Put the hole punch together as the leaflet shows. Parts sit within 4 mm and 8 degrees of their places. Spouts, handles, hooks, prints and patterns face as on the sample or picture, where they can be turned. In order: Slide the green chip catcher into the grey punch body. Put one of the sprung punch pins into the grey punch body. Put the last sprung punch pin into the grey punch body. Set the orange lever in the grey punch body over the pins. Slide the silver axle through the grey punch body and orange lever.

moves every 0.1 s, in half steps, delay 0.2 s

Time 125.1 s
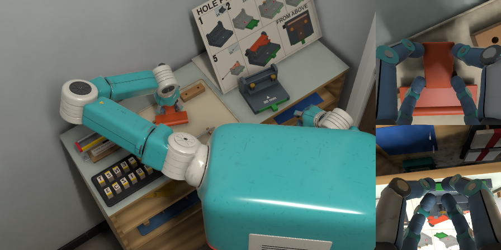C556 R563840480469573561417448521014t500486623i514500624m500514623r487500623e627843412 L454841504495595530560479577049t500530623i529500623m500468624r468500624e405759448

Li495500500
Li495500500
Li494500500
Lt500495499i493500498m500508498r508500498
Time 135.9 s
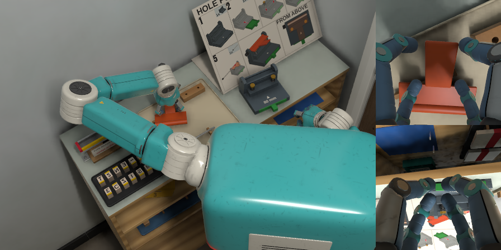C556 R563840480469573561417448521014t500486623i514500624m500514623r487500623e627843412 L454841504495595530560479577064t500539623i539500623m500461623r461500623e405759448

hold
L500498500500504500500
L501500503500506500500
L499502504500508500500
L499502504500508500500
hold
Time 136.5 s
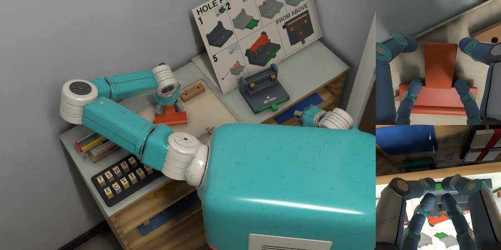C556 R563840480469573561417448521014t500486623i514500624m500514623r487500623e627843412 L454841504496595530562479575064t500539623i539500623m500461623r461500623e405759448

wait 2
Lt500495500i495500500m500505500r505500500
hold
Lt500495500i495500500m500505500
Lt500495500i495500500m500505500r505500500
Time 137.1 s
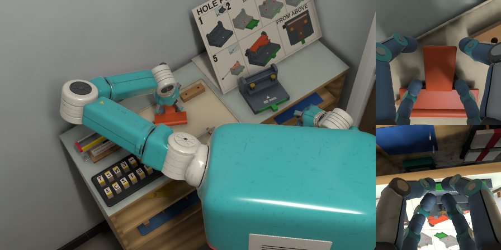C556 R563840480469573561417448521014t500486623i514500624m500514623r487500623e627843412 L454842505496595530564479574063t500538623i538500623m500462623r462500623e405759448

Lt500495500i495500500m500505500r505500500
Lt500499500i498500500m500505500
Lt500495498i493500498m500507498r506500498
Lt500486495i480500493m500520493r519500493
Lt500477490i469500485m500531485r530500486
